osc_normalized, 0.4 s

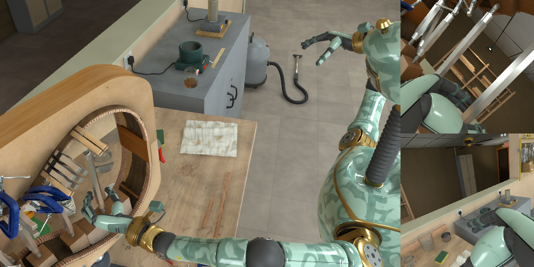R 248 -323 1425, 74 38 -56, 49 -87 6, 81, tips 13 -10 103, 18 89 104, 3 90 105. L 642 223 1276, 69 -72 10, -72 -69 1, 27, tips 13 -19 105, 18 -59 106, 4 -59 105. Camera 247 673 1921, 24 -73 -64, -95 -32 0

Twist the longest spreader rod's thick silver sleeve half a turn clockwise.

[0.011, -0.010, -0.004, 0.000, 0.000, 0.001, -1.00, 0.000, 0.000, 0.000, 0.000, 0.000, 0.000, 0.000, 0.000, 0.000, 0.018, -0.010, -0.010, -0.017, 0.047, 0.602, 0.33, 0.000, 0.000, 0.000, 0.000, 0.000, 0.000, 0.000, 0.000, 0.000]
